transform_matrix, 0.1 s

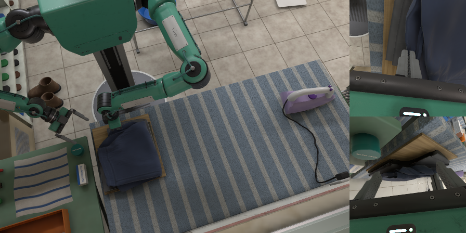R 385 -245 908, 51 57 -65, -74 67 0, 110. L 429 -73 907, 9 -1 -100, 99 -7 9, 3. Base. Camera 915 30 2037, -36 13 -93, 36 93 -1
right matrix: -0.435 -0.743 0.509 0.385 -0.479 0.670 0.568 -0.245 -0.762 0.004 -0.647 0.908; gripper: 0.110
left matrix: 0.066 0.994 0.088 0.429 0.998 -0.066 -0.007 -0.073 -0.001 0.089 -0.996 0.907; gripper: 0.003
base: 0.000 0.000 0.000

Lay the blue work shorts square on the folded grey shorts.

right matrix: -0.435 -0.743 0.509 0.385 -0.479 0.670 0.568 -0.245 -0.762 0.003 -0.647 0.908
left matrix: 0.067 0.994 0.088 0.430 0.998 -0.067 -0.007 -0.073 -0.001 0.088 -0.996 0.910; gripper: 0.004
